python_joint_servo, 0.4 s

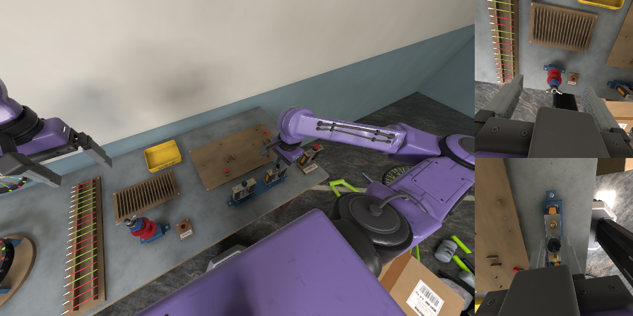R joints 73 95 107 141 -55 -108 163, 329 -317 126, 0 0 -100, -99 -14 0, 23. L joints 161 35 36 107 -11 -95 68, 442 201 312, 0 0 -100, 0 -100 0, 94. Torso joints 746. Base. Head -27 55. Camera 114 -33 624, 52 -26 -82, -45 -89 0
right.servo_j([1.270, 1.657, 1.870, 2.454, -0.952, -1.882, 2.837])
right.gripper.move(0.023)
left.servo_j([2.806, 0.615, 0.626, 1.872, -0.198, -1.666, 1.195])
left.gripper.move(0.094)
torso.move(0.746)
base.move(0.000, 0.000, 0.000)
head.move(-0.470, 0.954)

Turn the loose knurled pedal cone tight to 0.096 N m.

right.servo_j([1.289, 1.655, 1.854, 2.453, -0.947, -1.889, 2.510])
right.gripper.move(0.034)
